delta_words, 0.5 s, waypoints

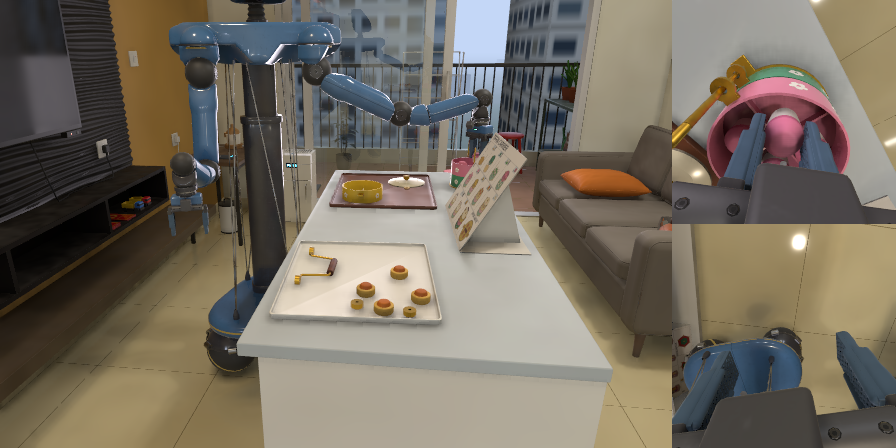R -489 573 1552, 1 100 -5, -98 0 -18, 94. L 565 422 1984, 0 100 -1, 61 0 -79, 34. Base. Camera 1361, 0 34 94, 100 1 0

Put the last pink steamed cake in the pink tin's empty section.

R right 0 L down 36 near 1 tipaway 0 open 13 B500500500
